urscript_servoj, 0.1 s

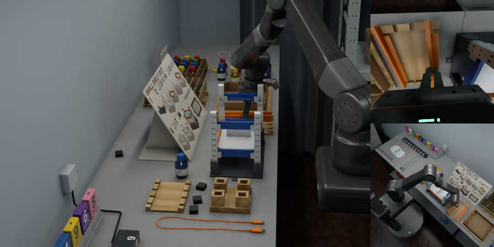R joints 49 56 76 15 41 116, 418 -459 74, 21 1 -98, -7 100 0, 7. Torso joints 526. Base. Camera 283 1454 936, 17 -89 -42, -98 -17 -5
servoj([0.8621, 0.9849, 1.3275, 0.2555, 0.7164, 2.0302])
rq_move(239)
set_torso([0.526])
set_base([0.000, 0.000, 0.0000])

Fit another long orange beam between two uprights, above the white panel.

servoj([0.8597, 0.8839, 1.3237, 0.2294, 0.8198, 2.0694])
rq_move(255)
set_base([0.000, 0.000, -0.0001])
